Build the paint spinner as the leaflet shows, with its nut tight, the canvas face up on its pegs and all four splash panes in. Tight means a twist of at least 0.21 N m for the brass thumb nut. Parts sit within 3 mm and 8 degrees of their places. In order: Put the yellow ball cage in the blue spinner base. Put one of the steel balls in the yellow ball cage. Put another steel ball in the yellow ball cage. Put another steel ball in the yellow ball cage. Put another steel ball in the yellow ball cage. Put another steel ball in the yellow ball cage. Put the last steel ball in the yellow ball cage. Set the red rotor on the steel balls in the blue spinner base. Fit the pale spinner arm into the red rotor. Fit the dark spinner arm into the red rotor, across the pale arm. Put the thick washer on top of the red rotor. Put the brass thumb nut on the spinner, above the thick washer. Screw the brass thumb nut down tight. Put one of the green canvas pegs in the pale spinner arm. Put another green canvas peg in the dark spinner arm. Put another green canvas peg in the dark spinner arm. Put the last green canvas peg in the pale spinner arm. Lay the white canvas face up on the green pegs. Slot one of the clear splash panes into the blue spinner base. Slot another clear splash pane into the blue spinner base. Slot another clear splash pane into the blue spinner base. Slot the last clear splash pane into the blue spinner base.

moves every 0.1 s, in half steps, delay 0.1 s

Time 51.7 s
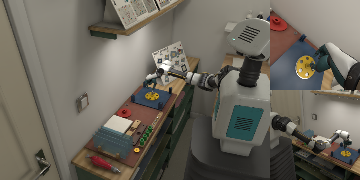C533 R530716594500600501407500538014t515527624i515567625m506544574r490541566l479539559e613668536

R517510395498516501500
R517510395497516500500
R515512394497516500500
R515512396497516500500
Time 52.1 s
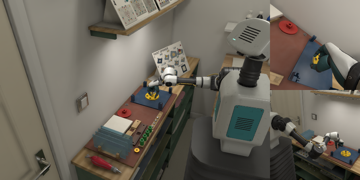C533 R533719573500600501413500549014t515527624i515567625m506544574r490541566l479539559e629669534

R515510399497516500500
R514510405500514500500
R513510413500512500500
R512508424499512498500
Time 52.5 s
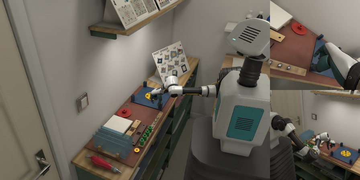C533 R537722552500600501418499558014t515527624i515567625m506544574r490541566l479539559e636677525

R511506433499510498500
R507506444499508498500
R506506452499508498500
R505502461500506500500
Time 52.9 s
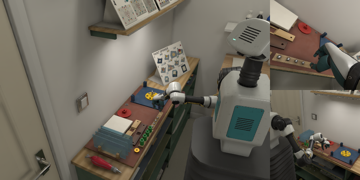C533 R539723539500600500423500564014t515527624i515567625m506544574r490541566l479539559e636689511

R504502469500504500500
R501500482
hold
hold
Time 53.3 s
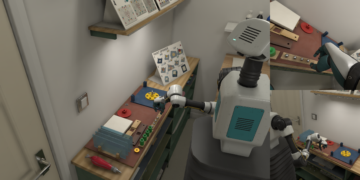C533 R540724534500600500425500566014t515527624i515567625m506544574r490541566l479539559e635694502

hold
hold
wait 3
R495512497
R492526496
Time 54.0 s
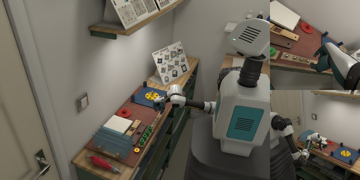C533 R540724534500600500425500566014t515527624i515567625m506544574r490541566l479539559e635694502

R492534496
R495532497
R499530498
R499526498
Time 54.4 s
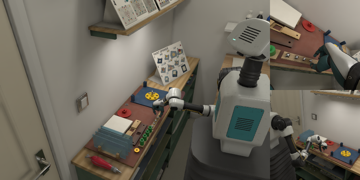C533 R539730534500600500425500566014t515527624i515567625m506544574r490541566l479539559e634697497

R499520498
R499512498
hold
R499500498
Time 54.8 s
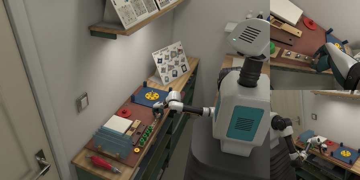C533 R539735534500600500425500566014t515527624i515567625m506544574r490541566l479539559e634698494

hold
Rt500505500i500496500
hold
Rt500505500i500496500
Rt500504500i500496500
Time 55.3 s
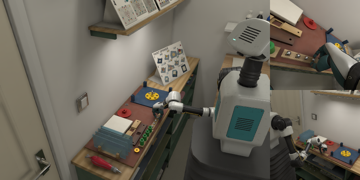C533 R539736534500600500425500566009t515530624i515565625m506544574r490541566l479539559e634698494

Rt500504500i500496500
Rt500502500i501496500
Rt500501500i500499500
Rt500505499i500496499m500500499r500500499
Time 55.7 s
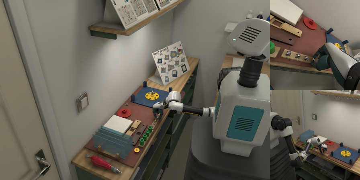C533 R539735534500600500425500566005t515533625i516561626m506544574r490541566l479539559e634698494

Rt500506498m500500497r500500497l500500498
Rt501507498i501495498
Rm500500497r500500497l500500497
Ri501494499m500500497r500500497
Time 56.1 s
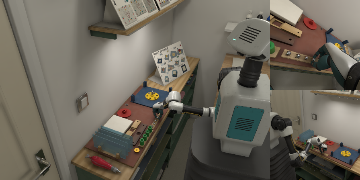C533 R539735534500600500425500566004t515534624i515561625m506544572r490541563l479539558e634698494

Rm500500497l500501498
R499494498m500500497r499501498
R499484498
R499470498
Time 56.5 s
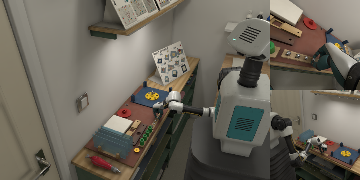C533 R539735534500600500425500566004t515534624i516560626m506544568r490541560l478540555e634698494

R499458498
R500448503502504499500
R500442513502508499500
R499444534500514500500
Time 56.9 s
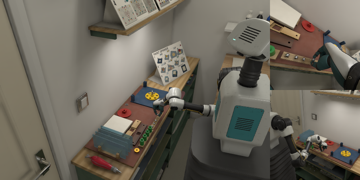C533 R539728534500600500425500567004t515534624i516560626m506544567r490541560l478540555e634696498

R502456560500524500500
R503474582500532500500
R504488599500540500500
R505494603500542500500
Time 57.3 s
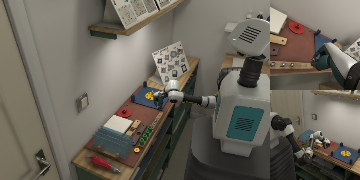C533 R540719546500600500437500578004t515534624i516560626m506544567r490541560l478540555e633689512

R506496605502544499500
R505496600502542499500
R504496596502540499500
R505496587502536499500
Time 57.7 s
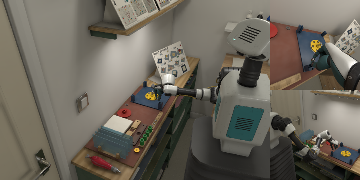C533 R541719568500600500464500593004t515534624i516560626m506544567r490541560l478540555e627683522

R504496583503534500500
R504500576503532500500
R505504567500528500500
R503512556500524500500
